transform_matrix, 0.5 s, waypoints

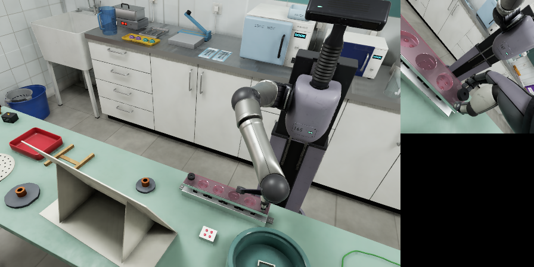R 471 -54 76, 0 0 -100, -100 -1 0, 32, tips 13 16 104, 20 61 106, 5 61 105, -8 34 56. Base. Camera 1072 -44 765, -74 -30 -61, -42 91 5
matrix: 0.011 -1.000 0.005 0.471 -1.000 -0.011 -0.003 -0.054 0.003 -0.004 -1.000 0.076; gripper: 0.032; thumb: 0.013 0.016 0.104; index: 0.020 0.061 0.106; middle: 0.005 0.061 0.105; ring: -0.008 0.034 0.056
base: 0.000 0.000 0.000

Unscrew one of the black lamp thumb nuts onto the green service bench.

matrix: -0.957 -0.290 0.000 0.470 -0.290 0.957 -0.002 -0.054 0.001 -0.001 -1.000 0.077; thumb: 0.013 0.017 0.104; index: 0.020 0.062 0.105; ring: -0.009 0.034 0.056
